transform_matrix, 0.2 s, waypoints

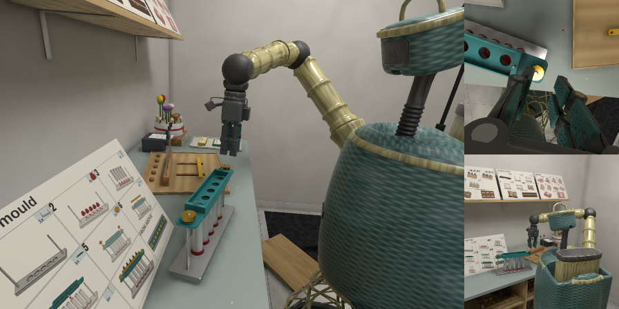R 510 44 224, 1 1 -100, 12 -99 -1, 32. Base. Camera 282 745 474, 28 -89 -35, -94 -33 8
matrix: 0.993 0.121 0.007 0.510 0.121 -0.993 0.011 0.044 0.008 -0.010 -1.000 0.224; gripper: 0.032
base: 0.000 0.000 0.000

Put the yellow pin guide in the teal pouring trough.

matrix: 0.941 0.339 0.005 0.541 0.339 -0.941 0.003 0.009 0.006 -0.001 -1.000 0.240
